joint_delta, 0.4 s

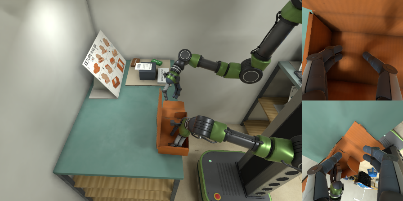R joints 17 2 97 55 -76 127, 520 -207 936, 5 40 -92, -77 -57 -30, 50, tips 0 -35 145, 12 33 147, -12 33 146. L joints -20 -4 97 32 -61 88, 519 41 883, 48 5 -87, -4 -100 -8, 49, tips 0 34 145, 12 -33 146, -12 -32 146. Torso joints 739. Base. Camera 590 497 1646, 5 -69 -73, -100 -5 -2

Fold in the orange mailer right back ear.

R465534401508587512501t500500500i500500500m500500500 L497503481496509500515t500513501i500500500m500495502 T499
